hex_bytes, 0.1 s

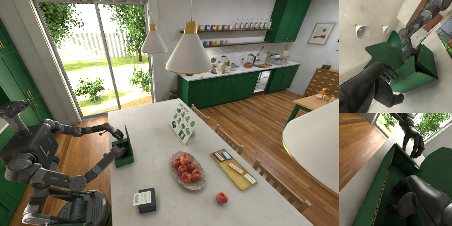R -435 1024 892, 15 99 5, -21 -2 98, 31, tips 16 23 124, 21 70 125, 4 70 126, -13 70 121, -28 72 109. L -514 972 1074, 63 70 -33, -49 69 53, 47, tips 15 -16 124, 21 -78 125, 4 -78 125, -12 -78 122, -27 -80 109. Base. Camera 1042, -1 53 85, 100 1 0

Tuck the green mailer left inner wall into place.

800800800800800800A2080080080080080080080080080080080080080080080082877E8367D27EC868844800800800800800800800800800800800800800800800800800800
